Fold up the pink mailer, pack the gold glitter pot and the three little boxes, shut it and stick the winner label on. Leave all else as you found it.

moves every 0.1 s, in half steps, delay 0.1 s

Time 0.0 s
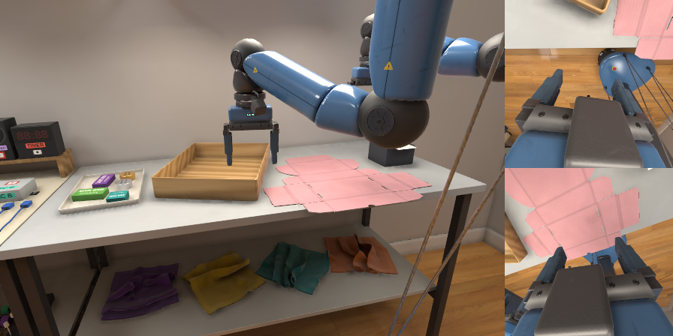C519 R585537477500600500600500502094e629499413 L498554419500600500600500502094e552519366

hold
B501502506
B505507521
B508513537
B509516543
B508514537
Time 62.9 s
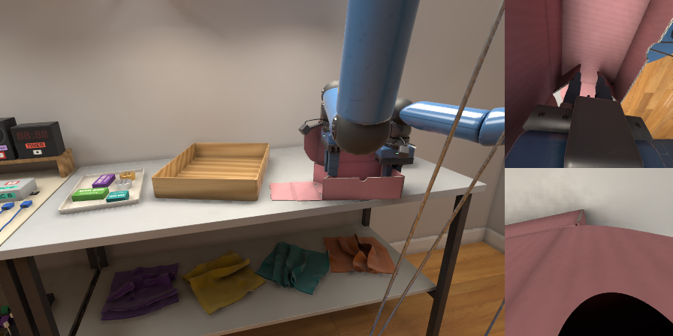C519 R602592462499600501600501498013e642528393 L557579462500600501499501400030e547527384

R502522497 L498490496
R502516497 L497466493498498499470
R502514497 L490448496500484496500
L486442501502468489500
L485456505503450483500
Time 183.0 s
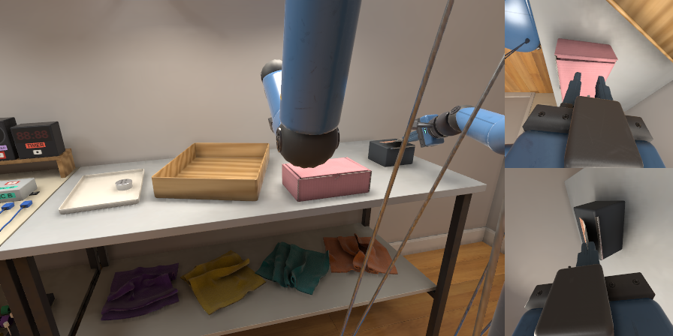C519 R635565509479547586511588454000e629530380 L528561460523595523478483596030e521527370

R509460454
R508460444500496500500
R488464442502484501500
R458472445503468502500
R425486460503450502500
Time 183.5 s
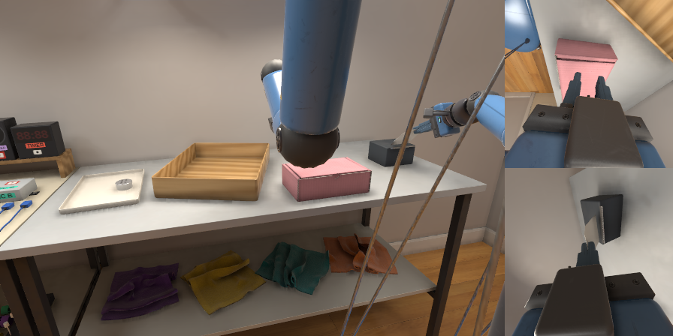C519 R634555494472547584514588456000e626530368 L528561460523595523478482596030e521527370

R398494473504436505500
R387498479505430506500
R385500481504428505500
R387498479504428505500
R388498477504428505500
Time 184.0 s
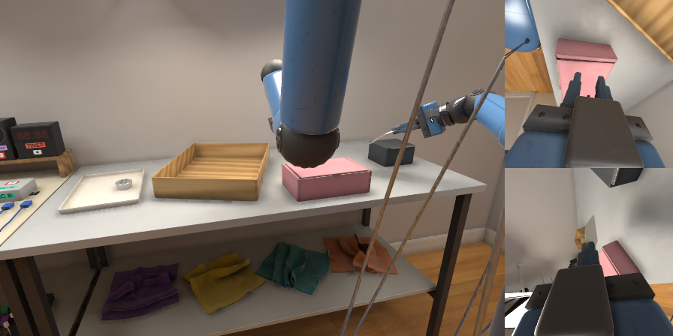C519 R606554487427542554533591474000e629530380 L528561460523595523478482596030e521527370

R389500476504428505500
R391502473504430505500
R393508464503440502500
R396512456502450501500
R404514452500458500500
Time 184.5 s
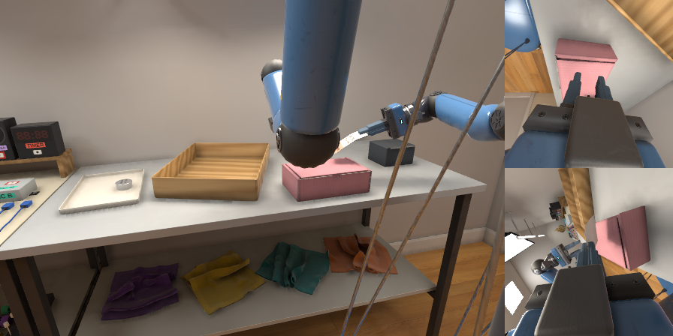C519 R579554479408538506538593498000e629527396 L528561460523595523478483596030e521527370

R417514454500464500500
R444510469500474500500
R472506484500486500500
R489502495
hold
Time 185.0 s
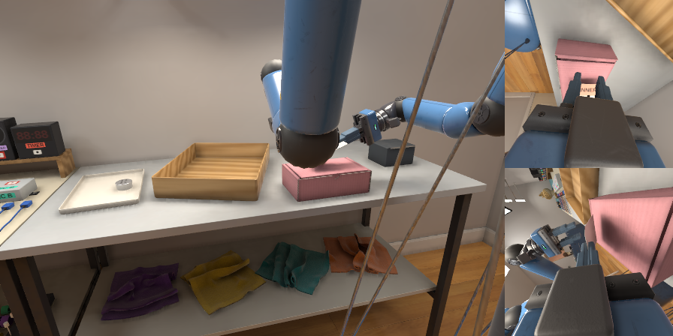C519 R560558469410538479537593509000e624525402 L528561460523595523478483596030e521527370

hold
hold
R501522498
R503542500 L504502501498500503500
R508546503 L530516510492498514500
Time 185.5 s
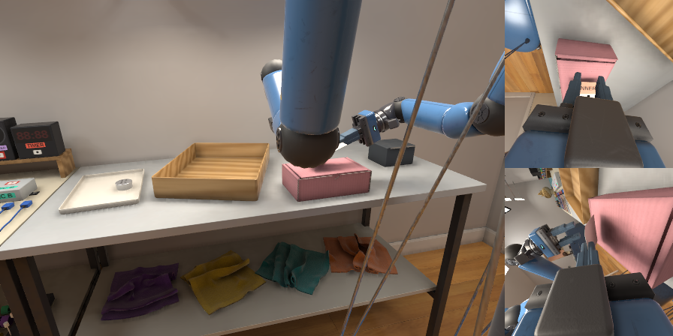C519 R560561469410538479537593509000e624525403 L528561460523595522478483596030e521527370

R512540504 L557528520487496528500
R512536504 L570536523485496534500
R510530503 L565538520485496531500
R504516501 L541540512491496519500
R500504500 L516538505
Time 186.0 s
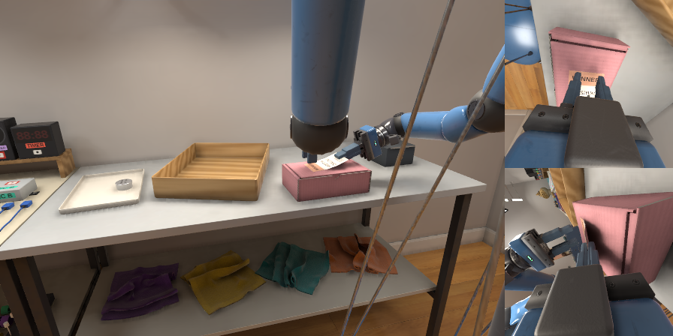C519 R563570469410537479536593509000e624524406 L542569465500599511478489597030e528524380

L503530500
R498498499500500500514 L498520499
L498514499
hold
L498510499
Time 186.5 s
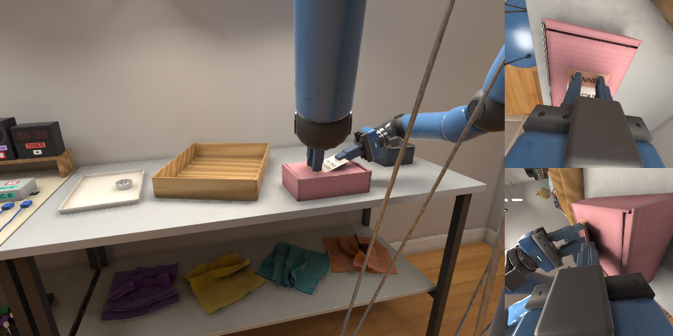C519 R563571469409537480536593509007e624524406 L544575465497599511478489597029e529524382

L497510498
hold
hold
hold
hold
